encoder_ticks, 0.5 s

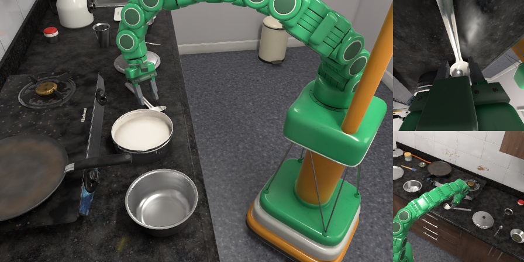R joints -62 19 20 10 -7 30 48, 574 457 42, -33 10 -94, -30 -95 0, 46. Camera -126 1096 750, 44 -58 -68, -80 -60 0
1347,2259,2276,2165,1973,2393,2594,46

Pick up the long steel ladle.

1349,2263,2277,2167,1976,2387,2588,46
